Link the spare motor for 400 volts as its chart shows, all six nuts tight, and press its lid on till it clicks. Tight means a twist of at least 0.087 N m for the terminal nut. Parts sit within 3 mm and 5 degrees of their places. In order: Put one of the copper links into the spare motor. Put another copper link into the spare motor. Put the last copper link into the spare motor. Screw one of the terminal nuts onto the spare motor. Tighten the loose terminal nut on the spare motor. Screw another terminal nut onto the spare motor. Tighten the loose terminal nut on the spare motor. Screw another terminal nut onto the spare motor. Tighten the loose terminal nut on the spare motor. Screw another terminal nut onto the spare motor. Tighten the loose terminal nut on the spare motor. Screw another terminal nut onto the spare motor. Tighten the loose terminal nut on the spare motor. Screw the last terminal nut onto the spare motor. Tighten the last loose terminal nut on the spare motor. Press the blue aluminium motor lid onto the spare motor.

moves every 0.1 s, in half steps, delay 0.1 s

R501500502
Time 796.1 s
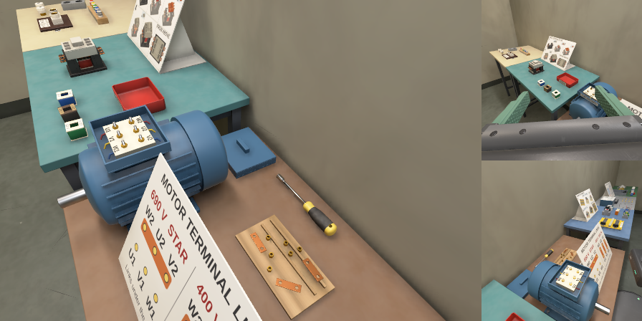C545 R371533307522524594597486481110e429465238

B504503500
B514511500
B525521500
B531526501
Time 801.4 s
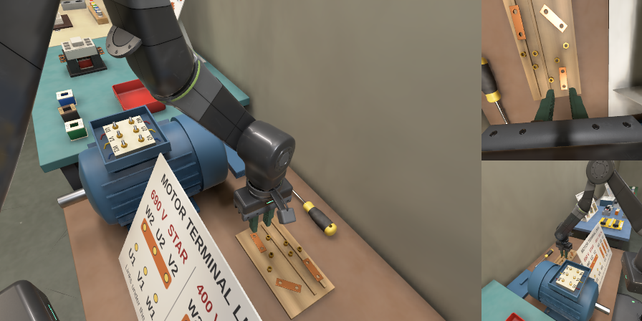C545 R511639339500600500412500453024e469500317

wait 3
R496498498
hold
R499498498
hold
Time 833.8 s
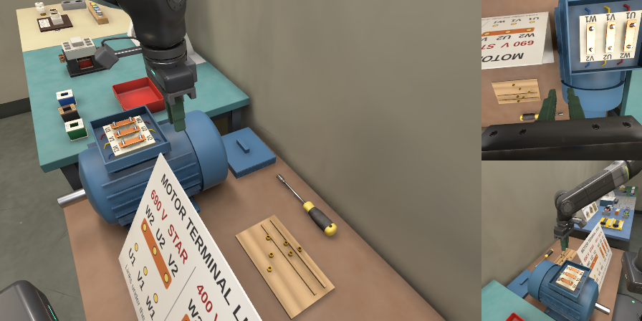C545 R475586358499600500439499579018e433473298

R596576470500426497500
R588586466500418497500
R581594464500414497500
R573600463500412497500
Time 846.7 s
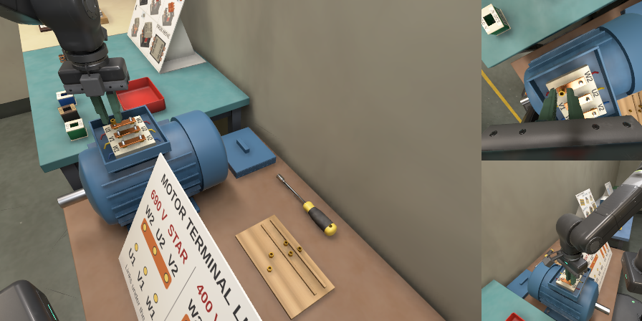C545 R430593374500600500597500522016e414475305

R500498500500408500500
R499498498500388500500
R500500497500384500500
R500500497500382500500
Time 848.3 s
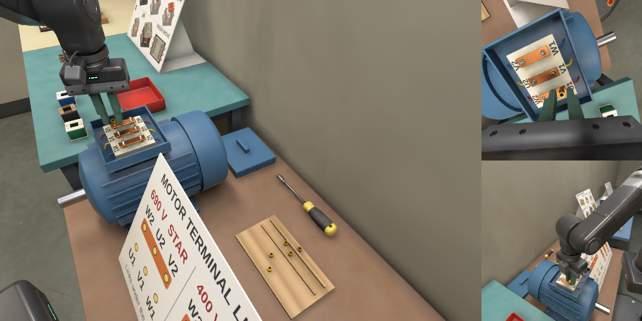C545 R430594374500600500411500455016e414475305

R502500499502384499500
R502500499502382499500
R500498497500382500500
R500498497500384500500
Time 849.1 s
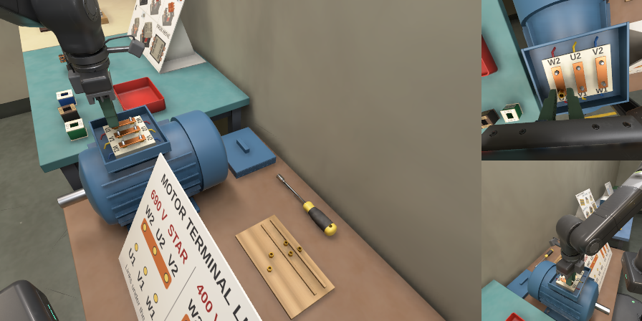C545 R430594374500600500558500419016e414475306

R500498497500476500500
R500498497
R500498497500508500500
R500498497500548500500
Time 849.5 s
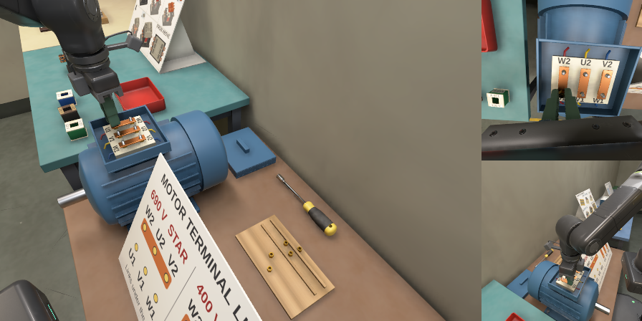C545 R430594374500600500565500424009e414475306

R500498497500592500500
R500498497500614500500
R500498497500618500500
R500498497500618500500
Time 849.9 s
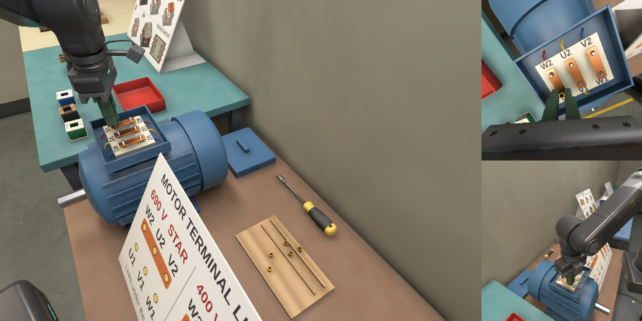C545 R430594374500600500494500400009e414475306

R500498497500618500500
R500498497500618500500
R500498497500616500500
R500498497500616500500
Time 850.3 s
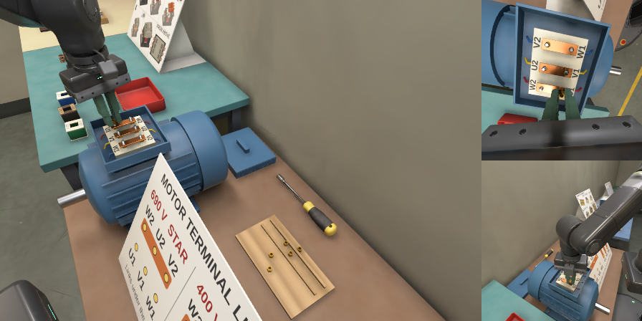C545 R430594374500600500420500441009e414475306

R500498497501618502500
R500498497501618502500
R500498497500618500500
R500498497500618500500
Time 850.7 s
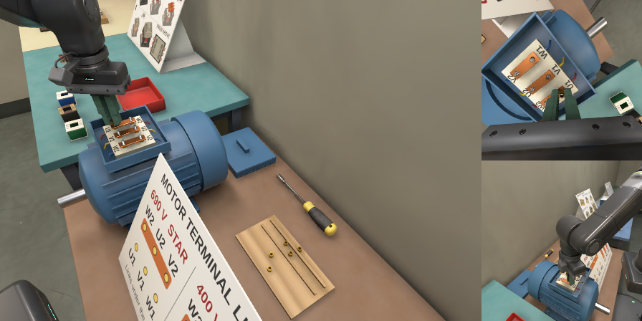C545 R430594374500600500403500524009e414475306

R500498497501618502500
R500498497501616502500
R500498497500616500500
R500498497500618500500
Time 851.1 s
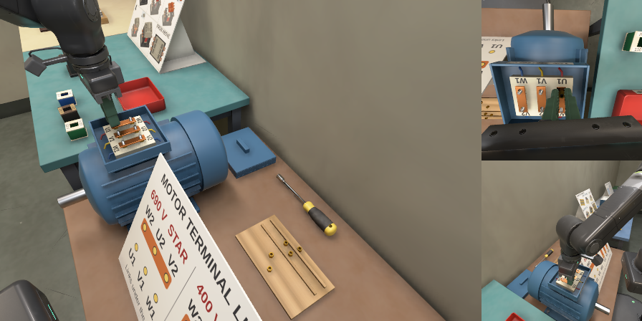C545 R430594374500600500456500590009e414475306

R500498497501618502500
R500498497501618502500
R500498497500618500500
R500498497500616500500
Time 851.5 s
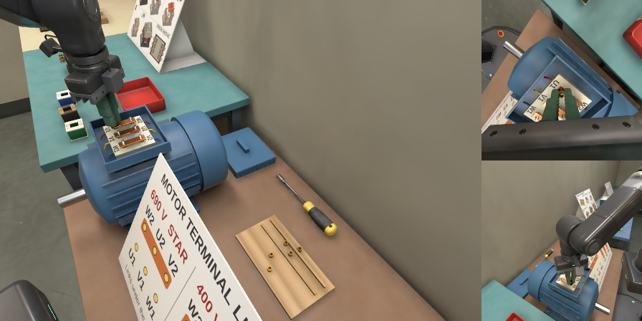C545 R430594374500600500541500591009e414475306

R500498497500616500500
R500498497500618500500
R500498497500610500510
R500498497500570500507
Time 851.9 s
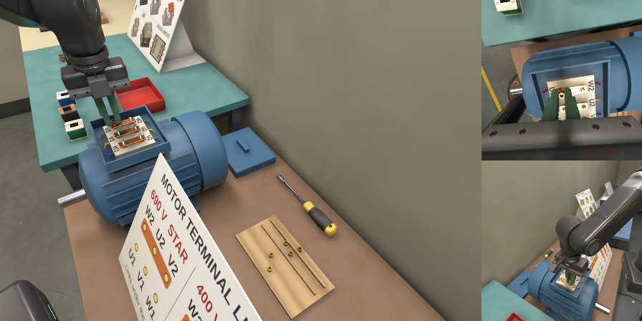C545 R430594374500600500596500529009e414475306

hold
hold
R500498497500492500500
R500500497500452500500
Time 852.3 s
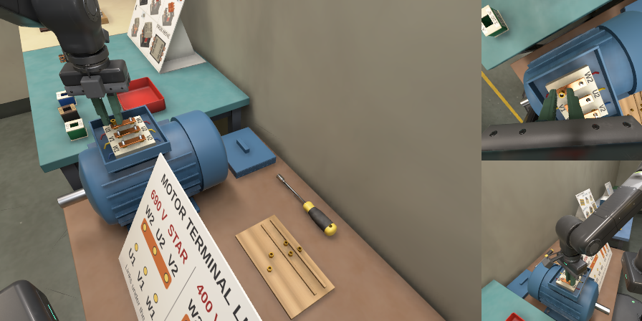C545 R430594374500600499598500519016e414475306

R502500499501408502500
R500498497501386502500
R500498497502382499500
R500498497502382499500
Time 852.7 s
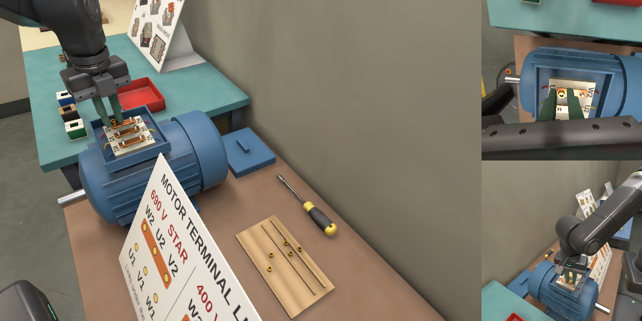C545 R430594374500600500557500583016e414475306

R500498497500384500500
R502498499500384500500
R502500499500384500500
R500500497500382500500
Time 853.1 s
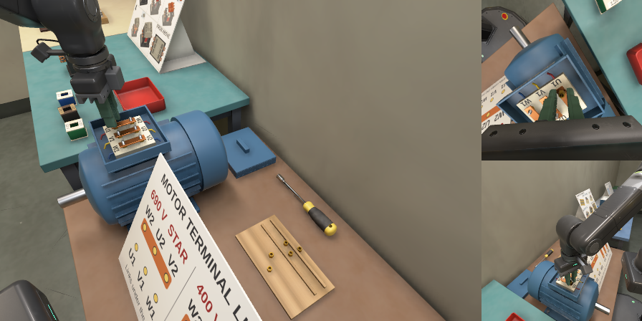C545 R430595374500600500474500596016e414475306

R500498497500382500500
R500498497500384500500
R500498497500384500500
R500498497500382500500
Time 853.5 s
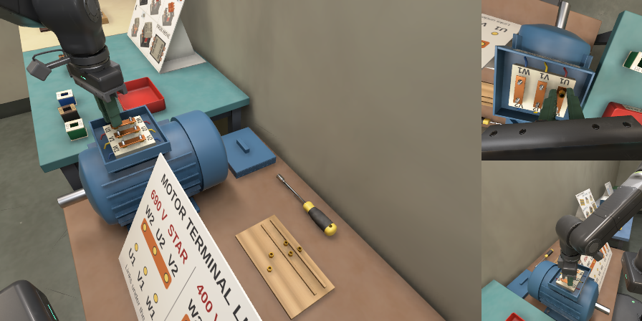C545 R430594374500600500409500542016e414475306

R500498497502382499500
R500498497502384499500
R500498497500384500500
R500500500500382500500
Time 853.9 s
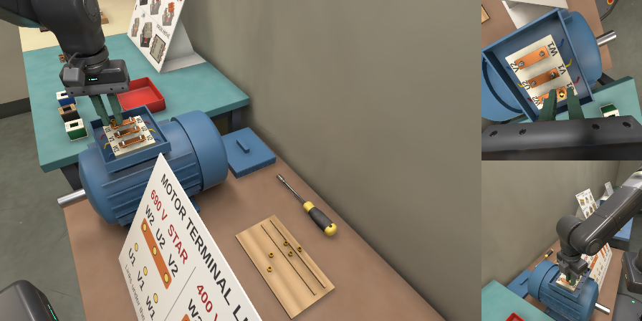C545 R430594374500600500410500457016e414475306

R502500499500382500500
R500498497500384500500
R500498497502384499500
R500498497502382499500
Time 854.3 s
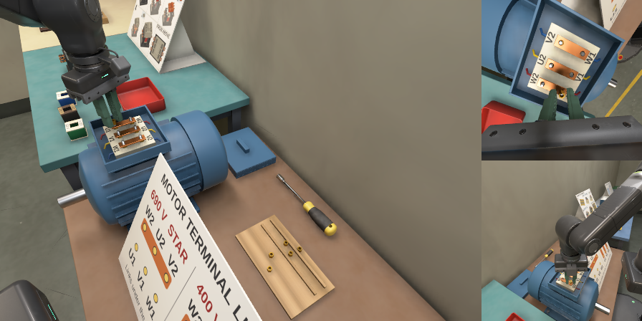C545 R430594374500600500475500403016e414475306

R500498497500382500500
R500498497500384500500
R500500497500392500484
R500500497500432500500
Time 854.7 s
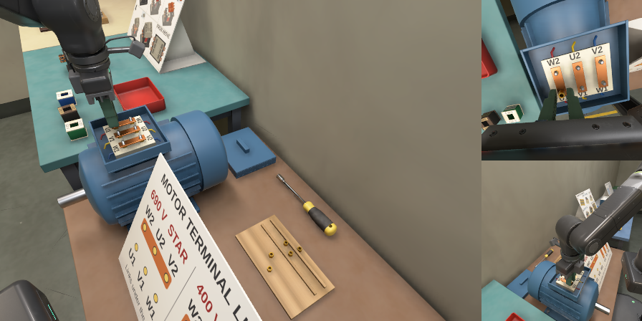C545 R430594374500600500556500417016e414475306

R502498499500474500500
hold
R500498497
hold
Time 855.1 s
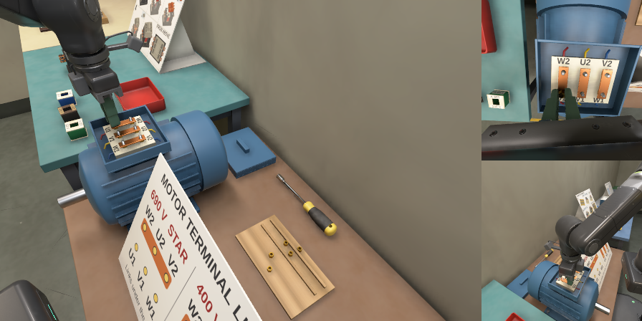C545 R430594374500600499565500424009e414475306

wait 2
R500500497502550499500
R500500497502598499500
R500500497500616500500
R500500497501616502500
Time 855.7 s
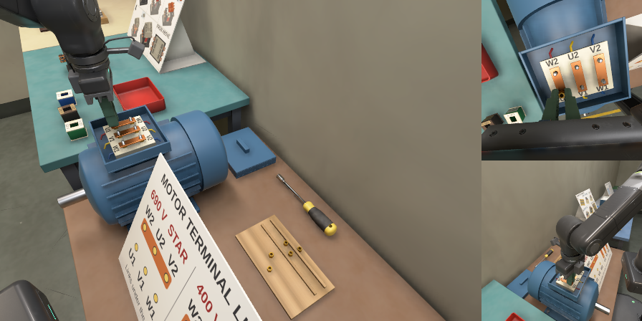C545 R430594374500600500514500401009e414475306

R500500497501616502500
R500500497500618500500
R500500497500618500500
R500500497500618500500
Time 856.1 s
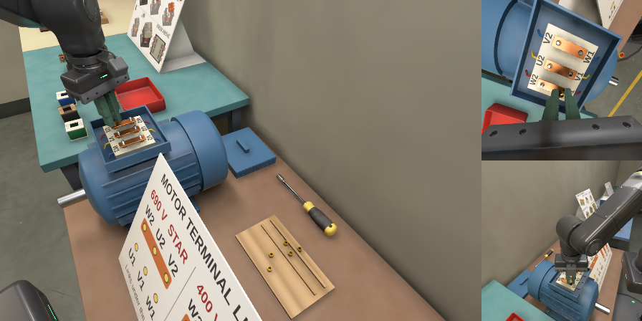C545 R430594374500600500433500426009e414475306

R500498497500618500500
R500498497501618502500
R500498497501616502500
R500498497500616500500
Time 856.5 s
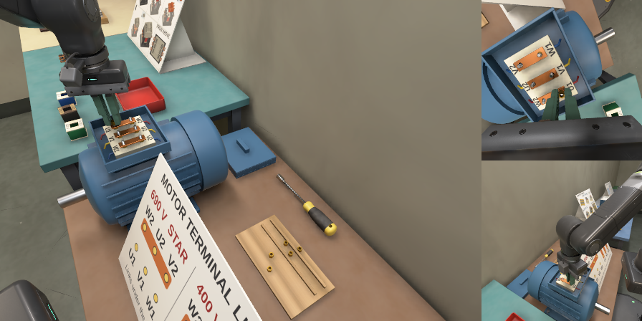C545 R430595374500600500400500504009e414475306

R500500497500618500500
R500500497501618502500
R500500497501618502500
R500500497500618500500
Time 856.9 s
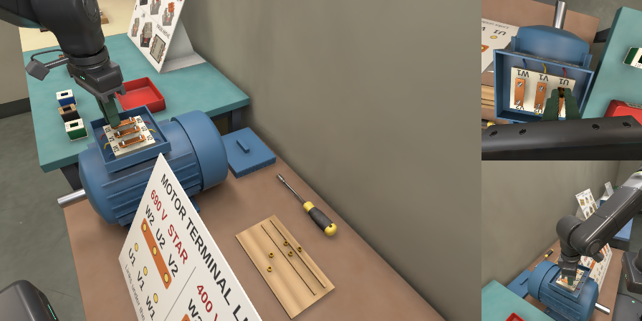C545 R430595374500600500431500572009e414475306

R500498497500618500500
R500498497501616502500
R500498497501616502500
R500498497500618500500
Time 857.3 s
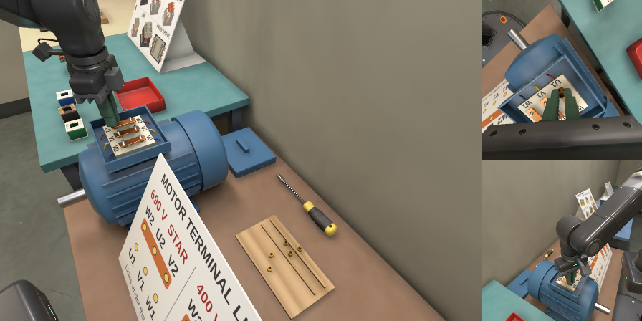C545 R430595374500600500522500598009e414475306

R500500497500618500500
R500500497500618500500
R500498497500618500500
R500498497500610500510
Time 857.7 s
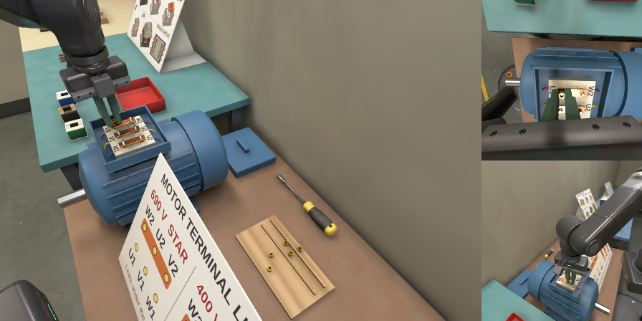C545 R430595374500600500589500545009e414475306

R500498497501568502507
R500498497501524502500
R500498497500504500500
R500498497500492500500
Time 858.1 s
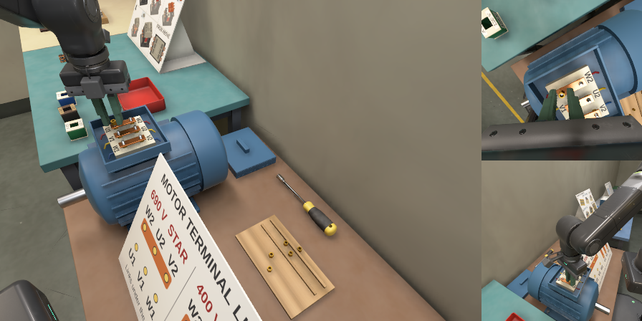C545 R430595374500600500599500516016e414475306

R500500497500450500500
R500500497500408500500
R500498497500388500500
R502498499500384500500
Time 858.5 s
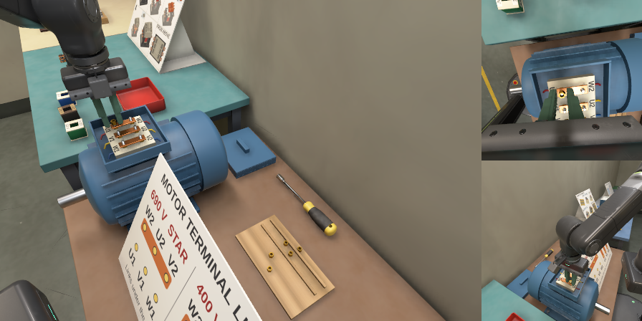C545 R430595374500600500575500566016e414475306

R502498499500382500500
R500500497500382500500
R500498497500382500500
R500498497500384500500
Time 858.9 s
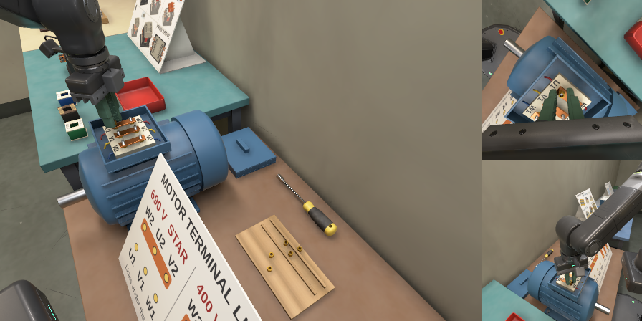C545 R430595374500600500497500600016e414475306

R500498497500384500500
R500500497500382500500
R500498497500382500500
R500498497500384500500
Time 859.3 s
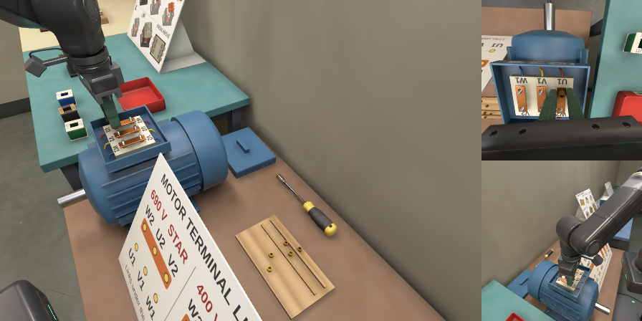C545 R430595374500600500421500562016e414475306

R500498497500384500500
R502500499500384500500
R502500499500382500500
R500498497500382500500
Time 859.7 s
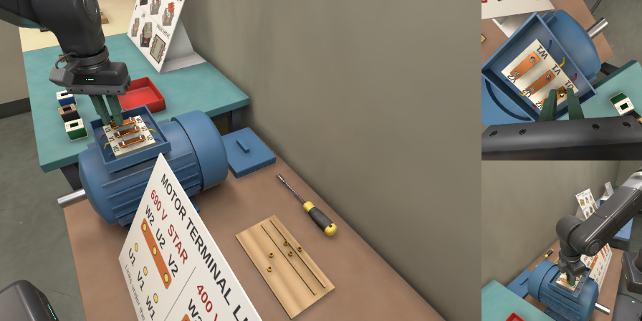C545 R430595374500600500402500479016e414475306

R500498497500384500500
R500498497500384500500
R500498497500382500500
R500498497500382500500
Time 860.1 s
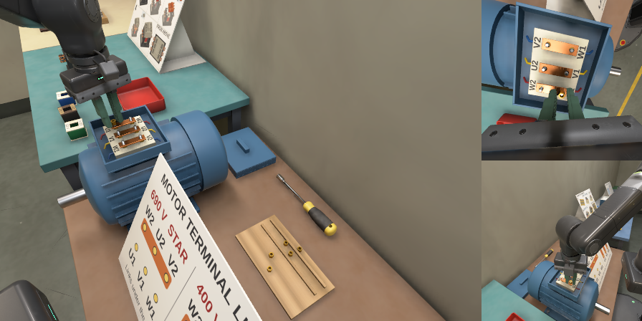C545 R430595374500600500453500412016e414475306

R499500498500384500500
R500500500502384499500
R502498499502382499500
R502498496500390500484
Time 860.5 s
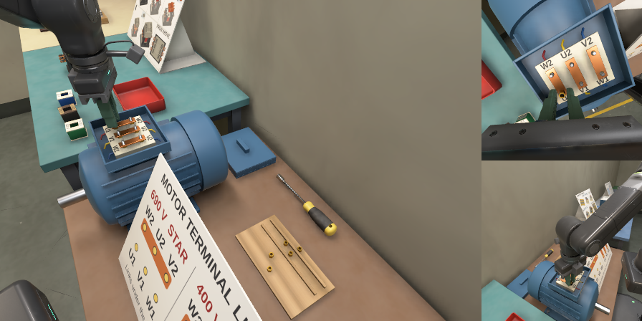C545 R430595374500600500537500407016e414475306

R500498497500432500500
R500498497500476500500
hold
hold
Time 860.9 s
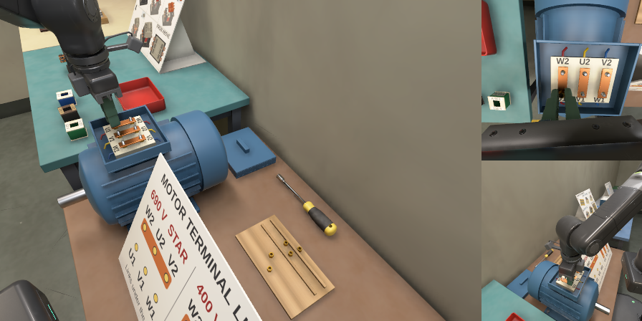C545 R430595374500600500563500423009e414475306

hold
R500498497501508502500
R500498497501548502500
R500498497500592500500
R500500497500614500500
R500500497500616500500
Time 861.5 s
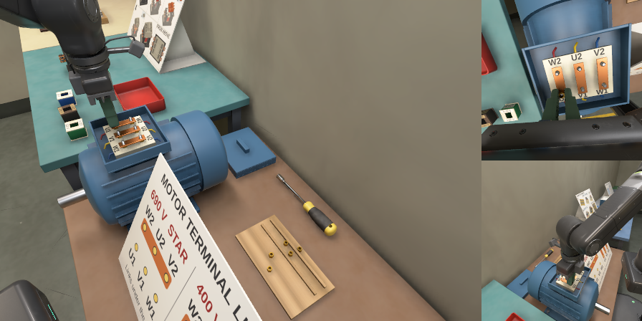C545 R430595374500600500523500403009e414475306

R500498497500616500500
R500498497500618500500
R500498497501618502500
R500498497501618502500
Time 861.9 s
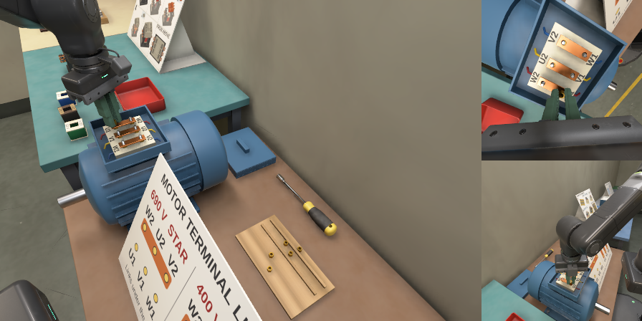C545 R430595374501600500440500420009e414475306

R500500497500618500500
R500500497498618501500
R500500497501616502500
R500500497501616502500
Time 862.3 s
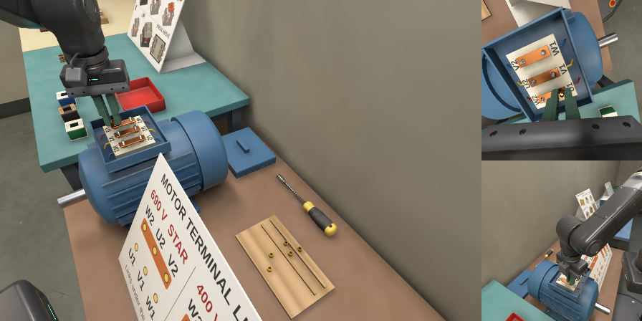C545 R430595374500600500400500495009e414475306

R500500497500618500500
R500498497498618501500
R500498497500618500500
R500498497500618500500
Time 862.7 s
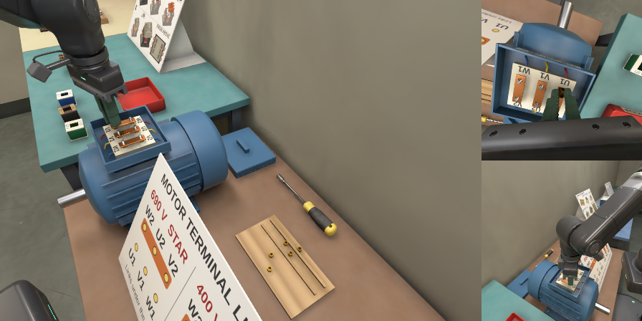C545 R430595374500600500432500574009e414475306

R500500497501618502500
R500500497501618502500
R500498497500616500500
R500498497500616500500
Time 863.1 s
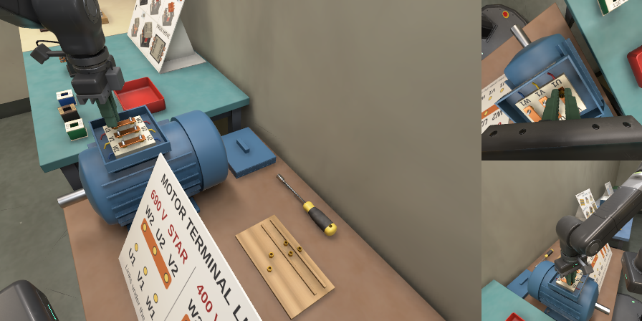C545 R430595374500600500514500599009e414475306

R500498497500618500500
R500498497500618500500
R500500497500618500500
R500500497500610500500
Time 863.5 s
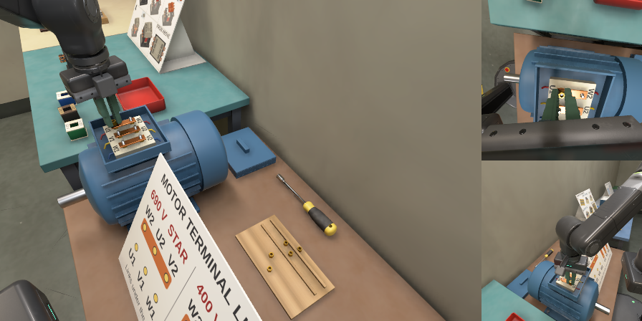C545 R430595374500600500585500553009e414475306

R500498497500568500500
R500498497500524500500
hold
hold
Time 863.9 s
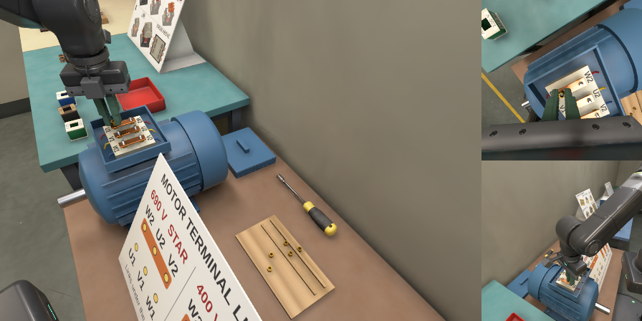C545 R430595374500600500599500514009e414475306

R500498497500500500510
R500498497500500500507
hold
hold
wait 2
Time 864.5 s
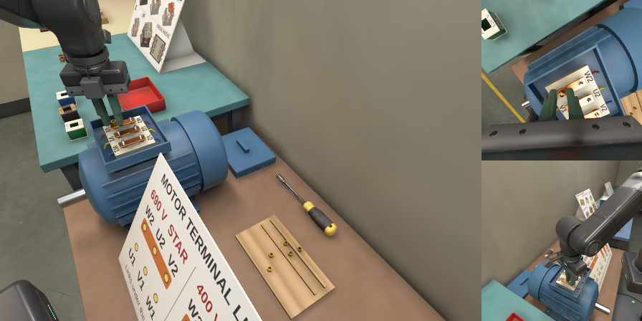C545 R430595374500600500599500514016e414475306

R500500497500492500500
R500500497500452500500
R500498497500408500500
R500498497500388500500
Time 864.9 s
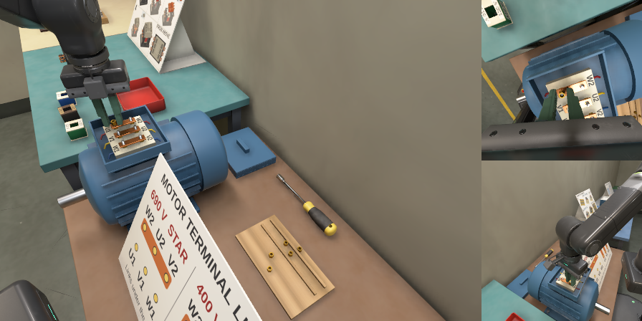C545 R430595374500600499588500547016e414475306

R502498499501384502500
R502500499501382502500
R500500497502382499500
R500498497502382499500
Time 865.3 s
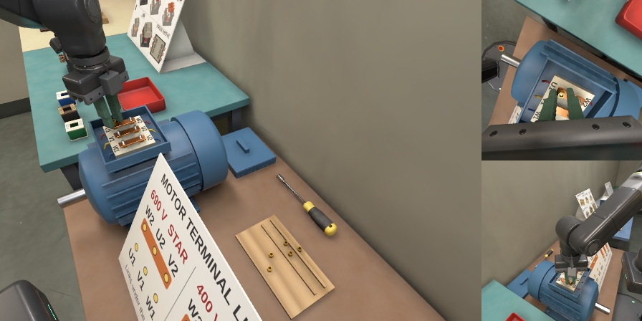C545 R430595374500600500520500598016e414475306

R500498497500384500500
R500498497500384500500
R500498497500382500500
R500498497500382500500
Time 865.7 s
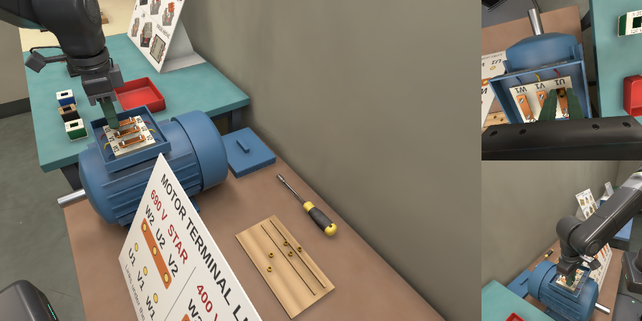C545 R430595374500600500438500578016e414475306

R502498499500384500500
R500500497500384500500
R500500497500382500500
R500498497502382499500
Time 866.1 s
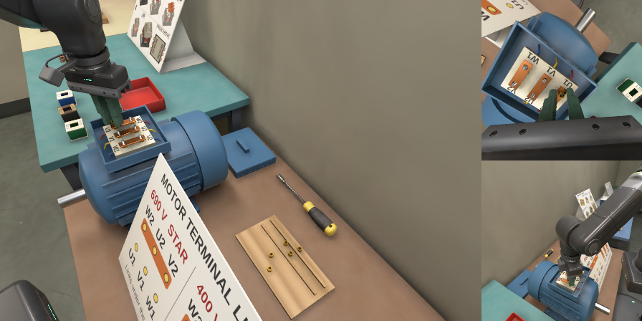C545 R430595374499600500400499503016e414475306

R502498499502384499500
R500498497500384500500
R500498497500384500500
R500498497502382499500
